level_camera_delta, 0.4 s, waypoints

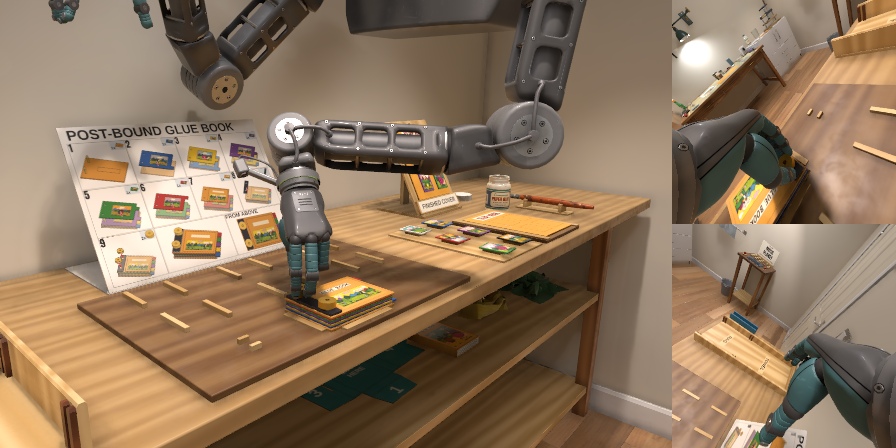R -331 -100 830, 0 100 0, -69 0 -73, 96, tips 15 -12 123, 21 106 124, 4 106 125, -13 107 122. L -53 277 740, 0 100 1, -29 -1 96, 18, tips 15 -30 124, 24 -62 126, 6 -65 126, -10 -41 60. Base. Camera 333, 0 24 97, 100 0 0

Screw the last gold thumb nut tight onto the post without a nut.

R500500500 L499499502499588501485t500495499i499503499m500503499r500499499 B500500500
